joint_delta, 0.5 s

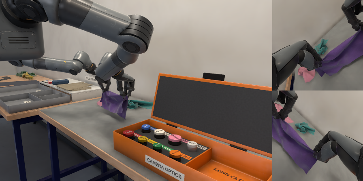R joints 54 53 -89 114 8 -60 93, 541 -61 137, 13 2 -99, 98 15 14, 0, tips 18 33 123, 23 47 124, 6 44 123, -14 42 56. L joints 21 49 -54 115 6 -58 62, 551 126 140, 15 -2 -99, -97 17 -15, 0, tips 17 -33 124, 24 -49 124, 6 -48 125, -14 -43 56. Torso joints 820. Camera -159 -885 397, 67 71 -21, 73 -68 0

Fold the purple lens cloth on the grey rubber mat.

R491496501488472509511500t500512496i499493497m500496498r500500501 L494494501488476519507500t502481494i499510496m500508495r500500500
